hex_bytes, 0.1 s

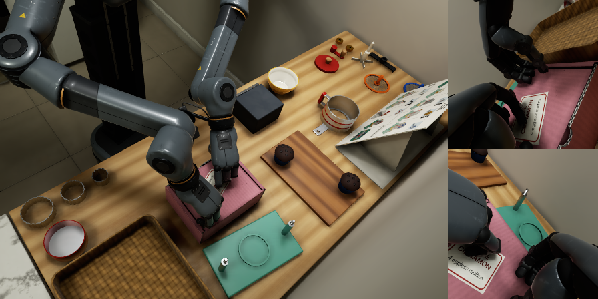R 36 725 325, -14 98 14, 85 19 -49, 24, tips 17 26 124, 25 67 124, 6 66 124, -14 68 121. L 87 744 421, 12 99 -9, -19 12 97, 14, tips 20 -25 107, 26 -67 109, 6 -44 75, -13 -41 67. Base. Camera 819, 11 82 56, 99 -13 0

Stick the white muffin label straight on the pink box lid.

800800800800800800B24800800800800800800800800800800800800800800800800800800FE67EE7F980C800800800800800800800800800800800800
